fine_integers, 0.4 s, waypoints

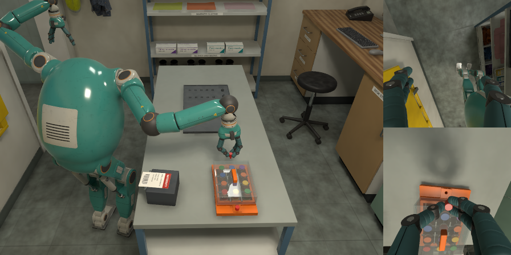R -124 -751 947, -1 -10 -99, 46 -89 9, 5, tips 0 -12 145, 12 9 146, -12 11 147. L 376 355 1126, 0 0 -100, 0 -100 0, 126, tips 0 75 145, 12 -74 147, -12 -74 147. Base. Camera -1040 -847 1772, 77 22 -61, 27 -96 0
-12434,-75072,94733,29582,7134,-562,471,0,-1182,14509,1152,947,14609,-1152,1051,14726,37561,35501,112568,31401,28,6,12610,0,7512,14545,1152,-7407,14654,-1152,-7407,14654,0,0,0

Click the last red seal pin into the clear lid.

-12376,-75061,91221,29698,7168,-704,0,0,-230,14082,1152,327,14387,-1151,48,14322,37555,35476,112566,31402,28,0,12610,0,7512,14545,1151,-7407,14654,-1152,-7407,14654,-59,-7,0
